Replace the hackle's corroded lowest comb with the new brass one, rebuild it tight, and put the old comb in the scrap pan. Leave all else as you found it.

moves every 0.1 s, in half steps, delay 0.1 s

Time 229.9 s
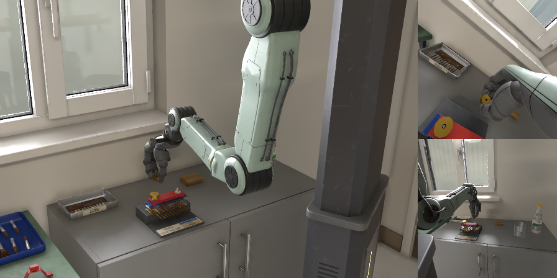C522 R462688634499600500443499582021t520535648i531575650m508576650r486552567e526643538

R557480460
R555494457
R552502461
R537512473
R520518487
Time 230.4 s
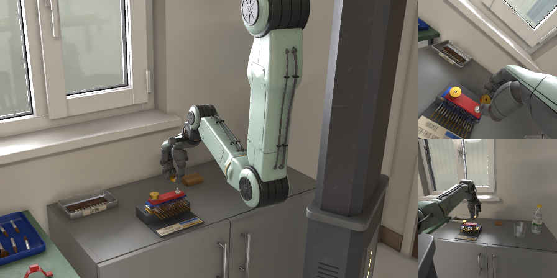C522 R476687624500600501442499582021t520535648i531575650m508576650r486552567e533644525

R508518494
R502514499
hold
hold
hold
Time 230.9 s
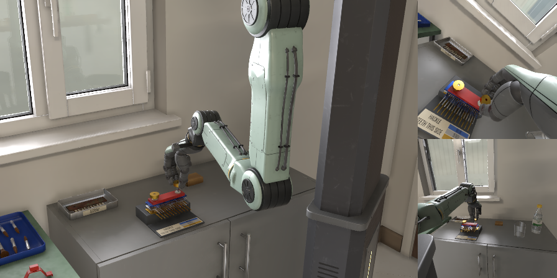C522 R477690623500600500442500582021t520535648i531575650m508576650r486552567e534644524

R499502502500502500500
R499506504
R498506501
R500506500
R501508498
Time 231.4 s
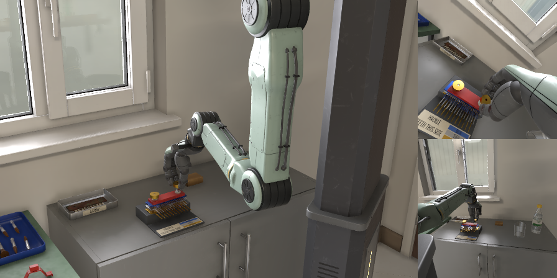C522 R477691623500600500443500582021t520535648i531575650m508576650r486552567e534644524

R501508498
R500504500
hold
hold
R500504500
R500510500t500508498i499496499m500496499
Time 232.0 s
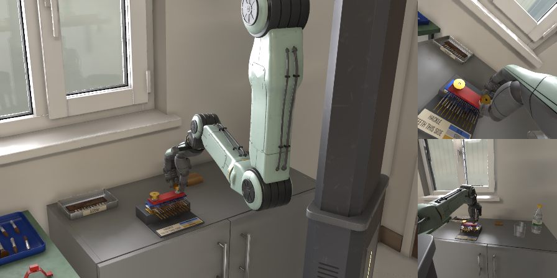C522 R477692623500600500443500582021t520535648i531575650m508576650r486552567e534644524

Rt500503500i500499500m500499500
Rt500499500i500501500m500500499
Rm500501500
Rt500499500i500501500
Ri500501500m500501500
Rt500497500i500503500m500503500
Rt500493500i500508500m500508500r500499503
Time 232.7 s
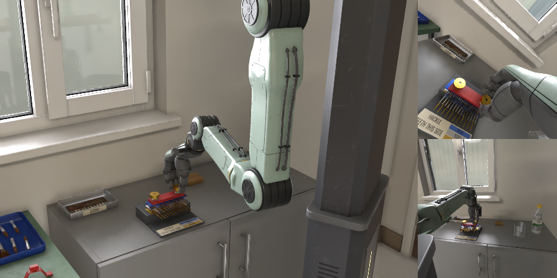C522 R477694623500600500443500582026t519533648i531577650m508579650r486552567e534644523

Ri500508500r500499506
Rt500496500r500499506
Rr500499507
Rr500499506
Rr500498505
